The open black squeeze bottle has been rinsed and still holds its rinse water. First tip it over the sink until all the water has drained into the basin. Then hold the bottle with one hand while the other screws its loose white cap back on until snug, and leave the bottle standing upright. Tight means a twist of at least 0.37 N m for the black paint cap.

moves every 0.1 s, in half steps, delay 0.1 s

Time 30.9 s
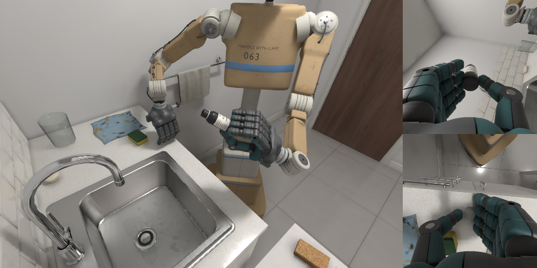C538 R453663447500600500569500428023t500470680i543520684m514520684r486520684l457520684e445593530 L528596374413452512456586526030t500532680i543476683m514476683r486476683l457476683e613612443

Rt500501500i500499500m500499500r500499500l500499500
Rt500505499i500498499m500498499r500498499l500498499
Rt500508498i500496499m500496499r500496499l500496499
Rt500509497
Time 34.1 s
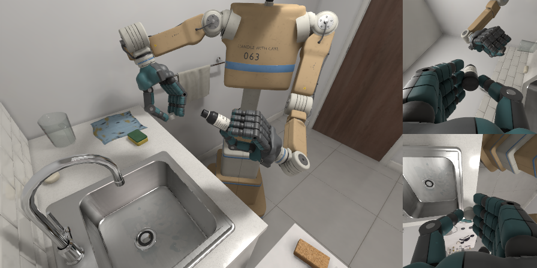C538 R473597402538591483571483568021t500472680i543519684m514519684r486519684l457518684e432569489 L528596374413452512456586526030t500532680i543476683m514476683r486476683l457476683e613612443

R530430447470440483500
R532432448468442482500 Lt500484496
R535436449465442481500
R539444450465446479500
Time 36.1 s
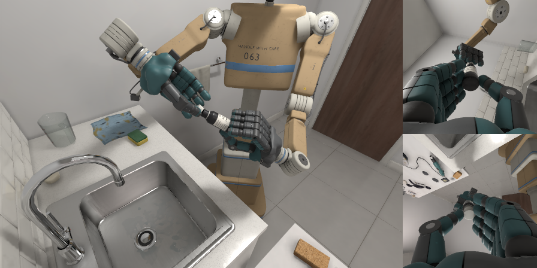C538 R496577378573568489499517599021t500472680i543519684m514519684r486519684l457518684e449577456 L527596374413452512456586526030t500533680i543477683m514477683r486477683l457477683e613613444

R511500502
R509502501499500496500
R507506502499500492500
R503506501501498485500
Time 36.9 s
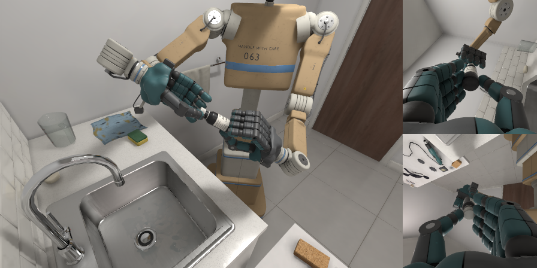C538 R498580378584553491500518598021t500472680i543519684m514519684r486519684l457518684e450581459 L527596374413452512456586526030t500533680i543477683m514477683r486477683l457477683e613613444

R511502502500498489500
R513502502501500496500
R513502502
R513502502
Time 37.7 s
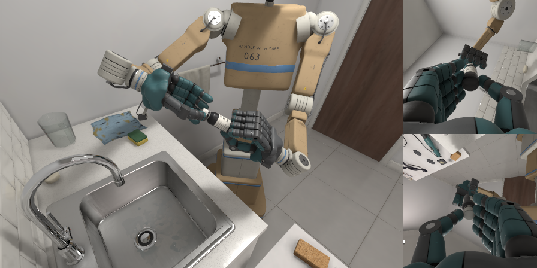C538 R499581378588546492499518598021t500472680i543518684m514518684r486518684l457518684e451583459 L528597374413452512456586526030t500533680i543477683m514477683r486477683l457477683e613613443

hold
hold
hold
R503496503513508500500t500513496i500494498m500493497r500493497l500494498
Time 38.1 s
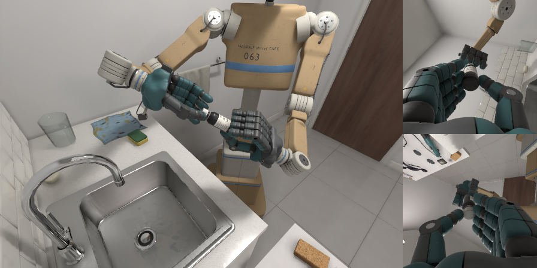C538 R499581378588547492499518598021t500472680i543518684m514518684r486518684l457518684e451583459 L528597374413452512456586526030t500533680i543477683m514477683r486477683l457477683e613613444

R503498503531518497500t500517495i500492497m500492497r500491497l500492497
R506498504552526496500
R506496504566534495500r500492497
R505496502573540495500m500492497
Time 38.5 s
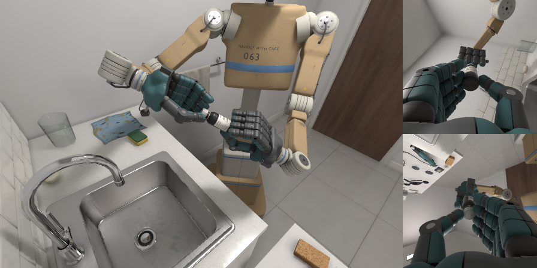C538 R499581378588547492514489598020t500472680i543518683m514518683r486518683l457518683e451583459 L528597374413452512456586526030t500533680i543477683m514477683r486477683l457477683e613613444

R503496503575540494500
R504496505576540494500
R505496502576540494500
R505498502575540494500
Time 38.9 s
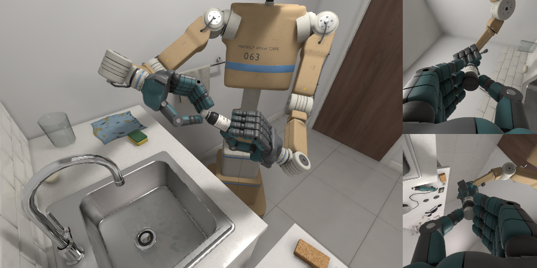C538 R500581378588547492539439569020t500473680i543518683m514518683r486518683l457518683e451583459 L528597374413452512456586526030t500533680i543477683m514477683r486477683l457477683e613613443

R505498502575540494500
R505496502575540494500
R505496502575540494500
R505496502575540494500
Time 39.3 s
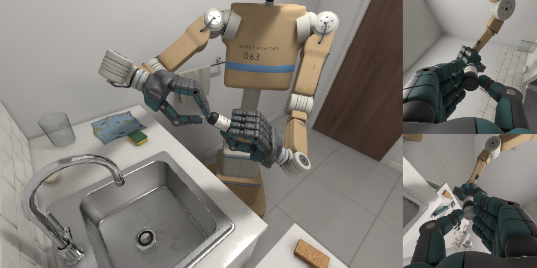C538 R500581378588547492547413513020t500473680i543518683m514518683r486518683l457518683e452583459 L528597374413452513456586526030t500533680i543477683m514477683r486477683l457477683e613613443

R505498502575540494500
R503498503575540494500
R503498503575540494500
R505498502575540494500
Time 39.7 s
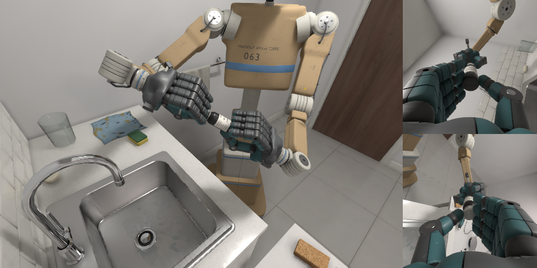C538 R500581377588547492537421451020t500472680i543518683m514518683r486518683l457518683e452583459 L528597374413452512456586526030t500533680i543477683m514477683r486477683l457477683e613613444

R505498502575540494500
R505496502575540494500
R503498503576538494500
R503498503576538494500
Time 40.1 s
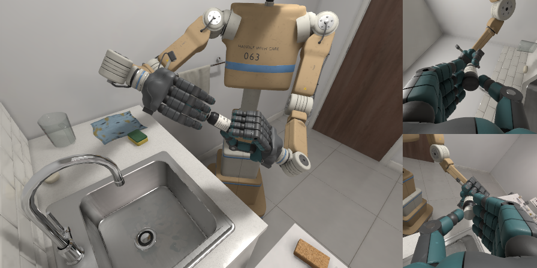C538 R500581377588547492509467406020t500472680i543518683m514518683r486518683l457518683e452583459 L528596374413452512456586526030t500533680i543477683m514477683r486477683l457477683e613613444

R505498502575540494500
R505498502575540494500
R504498505575540494500
R506498504574538492500
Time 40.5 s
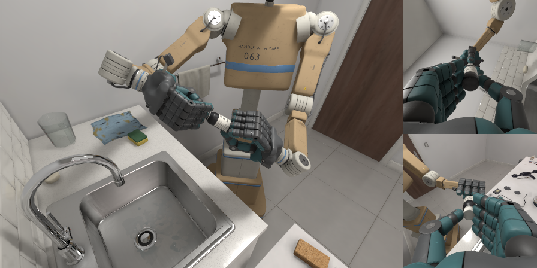C538 R500581377588547492483516403020t500472680i543518683m514518683r486518683l457518683e452583459 L528597374413452512456586526030t500533680i543477683m514477683r486477683l457477683e613613444

R505498502574538492500
R503498503576540494500
R503496503576540494500
R506498504575540494500
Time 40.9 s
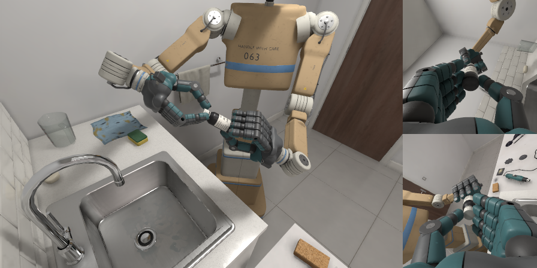C538 R500581377588547492460565435020t500472680i543518683m514518683r486518683l457517683e452583459 L528597374413452512456586526030t500533680i543477683m514477683r486477683l457477683e613613444

R506498504575540494500
R503498503575540494500
R503498503576540494500
R503498503576540492500
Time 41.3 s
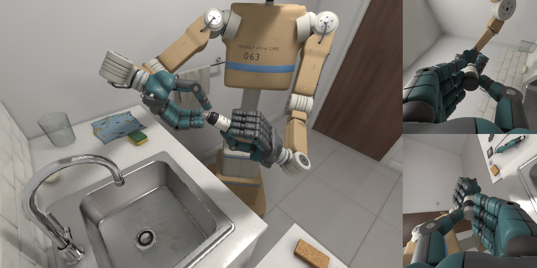C538 R500582377588547492452588492019t500472680i543518683m514517683r486518683l457517683e452584459 L528597374413452512456586527030t500533680i543477683m514477683r486477683l457477683e613613444

R506498504576540494500
R506498504576540494500
R504496505572538493500
R503496503554530496500
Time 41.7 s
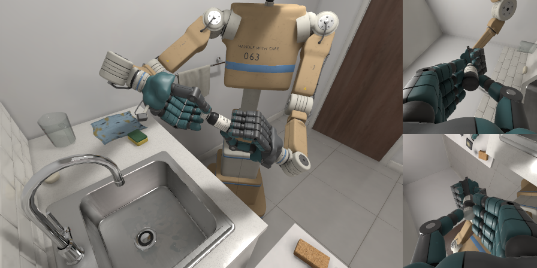C538 R500582377588547492464577552020t500472680i543518683m514518683r486518683l457518683e452584459 L528597374413452512456586527030t500533680i543477683m514477683r486477683l457477683e613613444

R505498502535520498500
R505498502527514499500
R503498503525512497500
R503496503492496501500 L503494503500500500500
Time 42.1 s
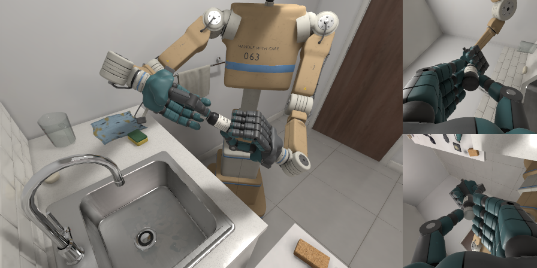C538 R500582377588547492474562574019t500473680i543518683m514517683r486518683l457517683e452584459 L528597374413452512456586528030t500533680i543477683m514477683r486477683l457477683e613613444

hold
hold
hold
hold
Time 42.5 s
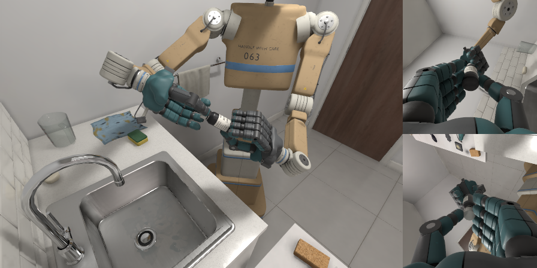C538 R500582377588547492471566569019t500472680i543518683m514518683r486518683l457518683e452584459 L528596374413452512457586528030t500533680i543477683m514477683r486477683l457477683e613613444

R503496503502502499500 L504496505496498501500t500491498i500504499m500505498r500505498l500504499
R503496503504502501500 Lt500499500i500501500m500501500r500501500l500501500
Lt500501500i500499500m500499500r500499500l500499500
L501496504t500501500i500498500m500498500r500498500l500498500
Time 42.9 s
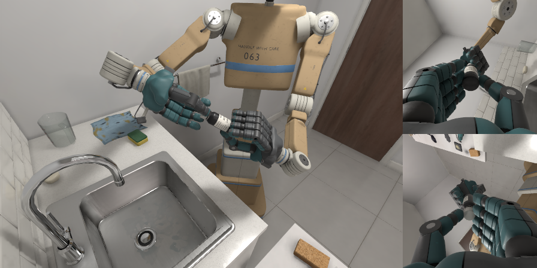C538 R500582377588547492472565570019t500472680i543518683m514518683r486518683l457518683e452584459 L528596374413452512456586527032t500534680i543476683m514476683r486476683l457476683e614613444

Lt500501500i500498500m500498500r500498500l500498500
R499494504 Lt500502500i500497500m500497500r500497500l500497500
R481486505 Lt500508500i500489500m500490500r500490500l500490500
R456476507496502501500 Lt500515500i500484500m500482500r500488500l500484500
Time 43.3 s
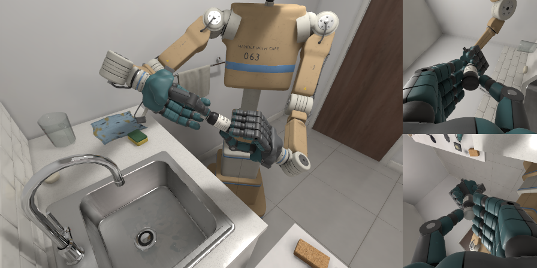C538 R500581378588547492472565571019t500472680i543518683m514518683r486518683l457517683e452584459 L528597374413452512456586527037t500536680i543473684m514473684r486473684l457473684e613613444

R429472515491506505500 Lt500518500i500482500m500482500r500481500l500482500
R411474524490510508500 Lt500514500i500485500m500485500r500485500l500485500
R403480531486514514500 Lt500507500
R407488538484516521500 Lt500502500
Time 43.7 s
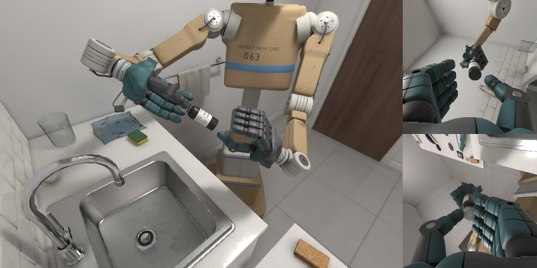C538 R483577380585550484473568568019t500472680i543518683m514518683r486518683l457517683e444576465 L528597374413452512456586527072t500551681i543454684m514454684r486454684l457454684e613613444

R414498544482512528500
R420506548484508533500
R424520549491502539500
R426534548497494544500
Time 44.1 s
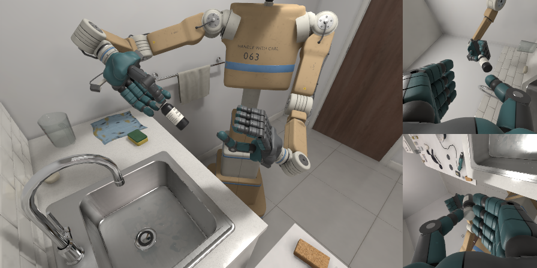C538 R463578389570565471463568563019t500472680i543518683m514518683r486518683l457517683e432564484 L528596374413452512456586527075t500552681i543451684m514451684r486451684l457451684e614613443

R428550541503488544500
R431558538511486541500
R434564536515486537500
R434566536517486534500
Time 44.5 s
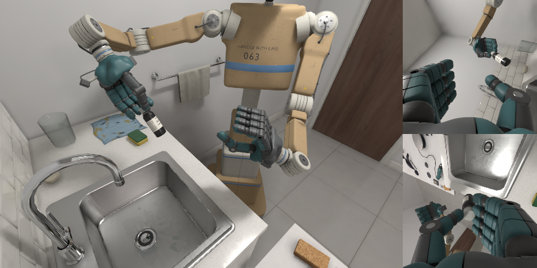C538 R445592398547586481436548560019t500472680i543518683m514518683r486518683l457517683e429560489 L528597374413452512456586527075t500552681i543451684m514451684r486451684l457451684e614612443

R435570538514486533500
R437570538510486535500
R438570540507486536500
R438572541507484536500
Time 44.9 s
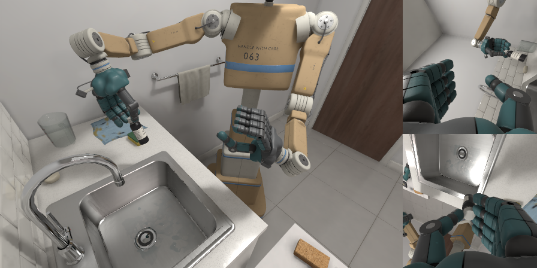C538 R431606405528595491423528557019t500472680i543518683m514518683r486518683l457517683e430564490 L528597374413452512456586527075t500552681i543451684m514451684r486451684l457451684e614613443

R442574540508484535500
R447576536510484533500
R460578529508486529500
R472576523508490523500
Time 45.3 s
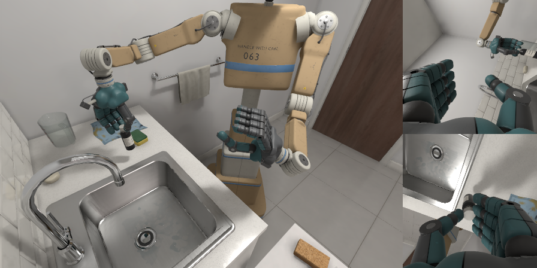C538 R417625413503600500412503547019t500473680i543518683m514518683r486518683l457517683e432572494 L528597374413452512456586527075t500552681i543451684m514451684r486451684l457451684e614613443

R488560515505496513500
R499540509
R504518505
hold
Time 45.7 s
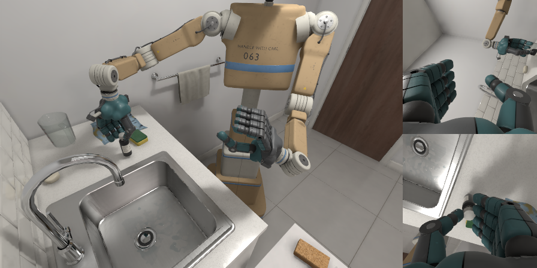C538 R415635415497600502411497545019t500472680i543518683m514518683r486518683l457517683e435578495 L528597374413452512456586527075t500552681i543451684m514451684r486451684l457451684e614613443

hold
hold
hold
hold
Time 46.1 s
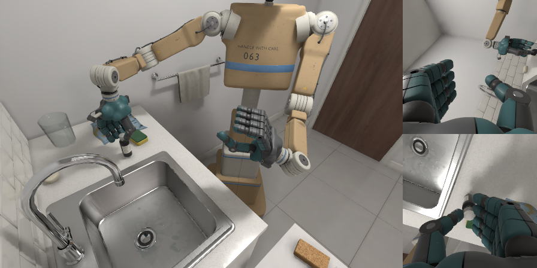C538 R415635415497600502411497545019t500472680i543518683m514518683r486518683l457517683e435579495 L528597374413452512456586527075t500552681i543451684m514451684r486451684l457451684e614613443

hold
hold
R503498503
R503502503
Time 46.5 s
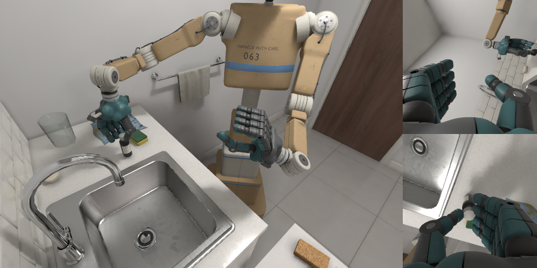C538 R415635415497600502411497545019t500472680i543518683m514518683r486518683l457517683e435579495 L528597374413452512456586527075t500552681i543451684m514451684r486451684l457451684e614613443

R503506503t500517494m500493498
R503506503
R503506503
R501508504
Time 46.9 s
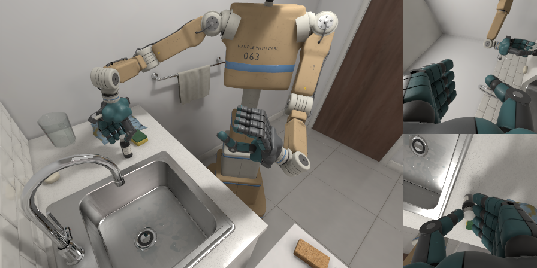C538 R415637415497600502411497545019t500473680i543518683m514518683r486518683l457518683e435580495 L528597374413452512456586527075t500552681i543451684m514451684r486451684l457451684e614613443

R503496503
R503494503
hold
hold
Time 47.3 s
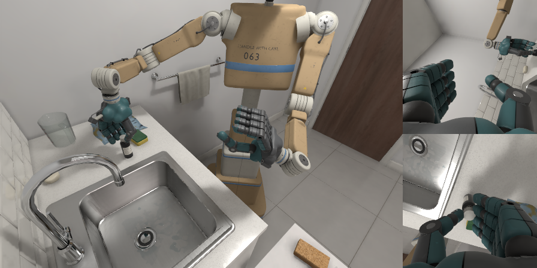C538 R415637415497600502411497545019t500473680i543518683m514518683r486518683l457518683e436580495 L528597374413452512456586527075t500552681i543451684m514451684r486451684l457451684e613612443

hold
hold
R501496504t500513496i500494498m500494498r500494498l500494498
R501496504501502502500t500505498i500498499m500498499r500498499l500498499
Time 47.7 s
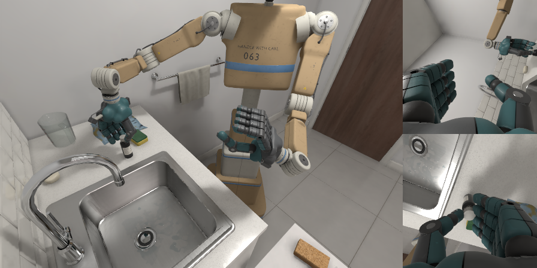C538 R415637415497600502411497545019t500473680i543518683m514518683r486518683l457518683e435580495 L528596374413452512456586527075t500552681i543451684m514451684r486451684l457451684e613612443

Rt500499500i500501500m500501500r500501500l500501500
Rt500499500i500501500m500501500r500501500l500501500
Rt500499500i500502500m500502500r500502500l500502500
R503494503t500498500i500502500m500502500r500502500l500502500
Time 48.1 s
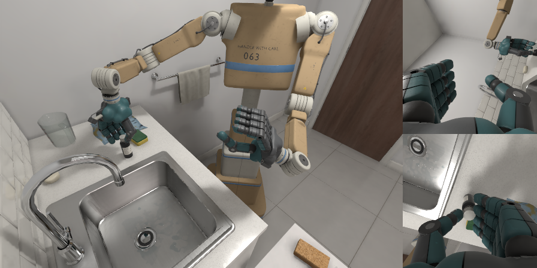C538 R415637415497600503411496546023t500471680i543520683m514520683r486520683l457520683e436580495 L528597374413452512456586527075t500552681i543451684m514451684r486451684l457451684e613612443

R503484503t500495500i500506500m500506500r500506500l500506500
R501470504498498501500t500487500i500514500m500510499r500510499l500514500
R501454502t500483500i500515500m500517500r500517500l500515500
R503444503t500481500i500517500m500517500r500517500l500517500
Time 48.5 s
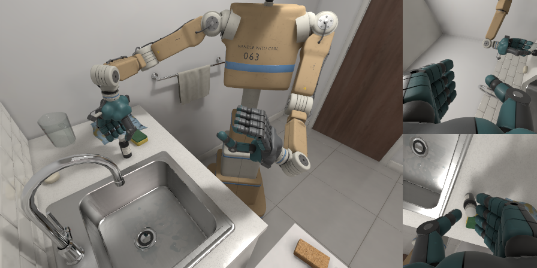C538 R415634415496600502411496545038t500464680i543528683m514528683r486528683l457528683e435579495 L528597374413452512456586527075t500552681i543451684m514451684r486451684l457451684e613613443

R503438501t500483500i500518500m500518500r500518500l500518500
R503440503t500490500
R503444503t500496500
R501448504
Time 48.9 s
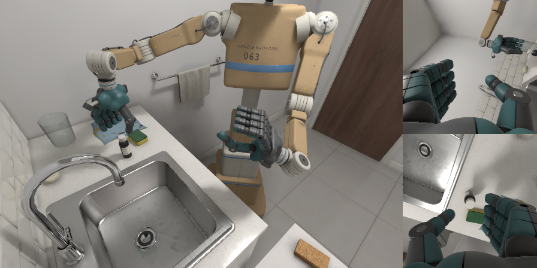C538 R415622415496600502411496545072t500449680i543547683m514547683r486547683l457547683e432571495 L528597374413452512456586527075t500552681i543451684m514451684r486451684l457451684e614613443

R501460504
R503474503
R503486503
R501492504
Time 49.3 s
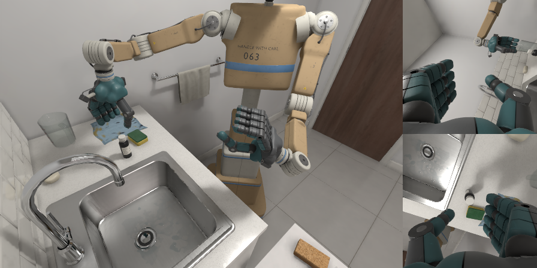C538 R415615415496600502411496545074t500449680i543548683m514548683r486548683l457548683e430566495 L528597374413452512456586527075t500552681i543451684m514451684r486451684l457451684e614612443

hold
hold
R503496503
hold
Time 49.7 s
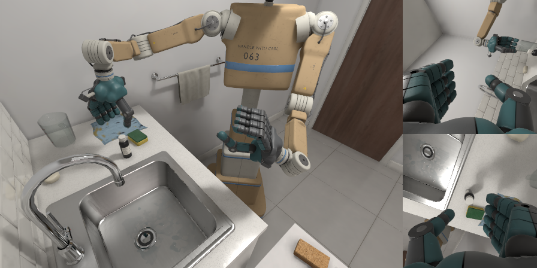C538 R415615415497600502411496545074t500449680i543548683m514548683r486548683l457548683e430566495 L528597374413452512456586527075t500552681i543451684m514451684r486451684l457451684e614613443

hold
hold
hold
hold
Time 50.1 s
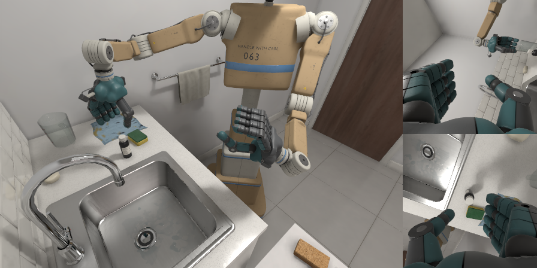C538 R415615415497600502411496545074t500449680i543548683m514548683r486548683l457548683e430566495 L528597374413452512456586527075t500552681i543451684m514451684r486451684l457451684e614613443

hold
hold
hold
hold
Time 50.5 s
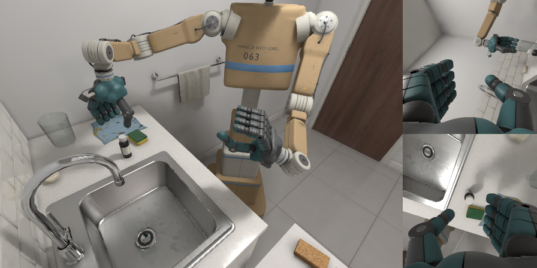C538 R415615415497600502411496545074t500449680i543548683m514548683r486548683l457548683e430566495 L528597374413452512456586527075t500552681i543451684m514451684r486451684l457451684e614613443

hold
hold
hold
hold
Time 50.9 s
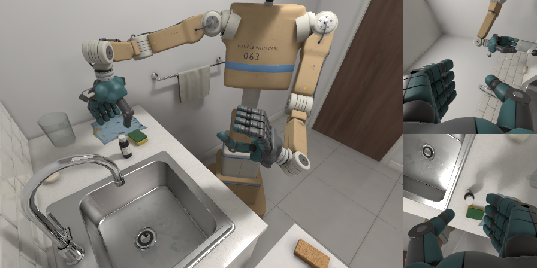C538 R415615415497600502411496545074t500449680i543548683m514548683r486548683l457548683e430566495 L528597374413452512456586527075t500552681i543451684m514451684r486451684l457451684e614613443

hold
hold
hold
hold
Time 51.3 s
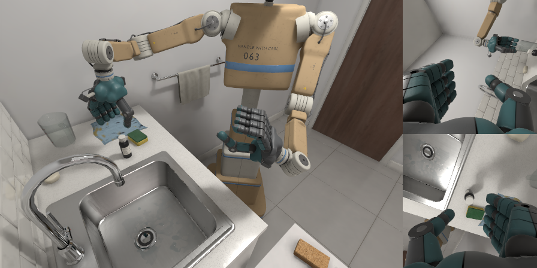C538 R415615415497600502411496545074t500449680i543548683m514548683r486548683l457548683e430566495 L528597374413452512456586527075t500552681i543451684m514451684r486451684l457451684e614613443

hold
hold
hold
hold
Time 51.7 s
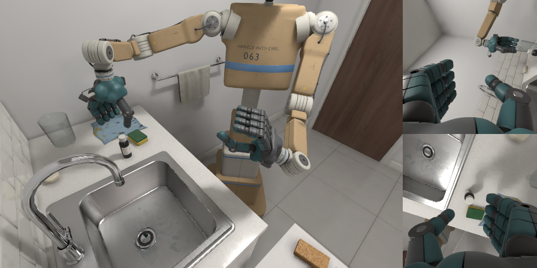C538 R415615415497600502411496545074t500449680i543548683m514548683r486548683l457548683e430566495 L528597374413452512456586527075t500552681i543451684m514451684r486451684l457451684e614613443

hold
hold
hold
hold
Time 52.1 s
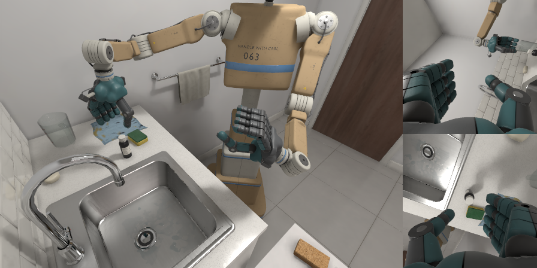C538 R415615415497600502411496545074t500449680i543548683m514548683r486548683l457548683e430566495 L528597374413452512456586527075t500552681i543451684m514451684r486451684l457451684e614613443

done
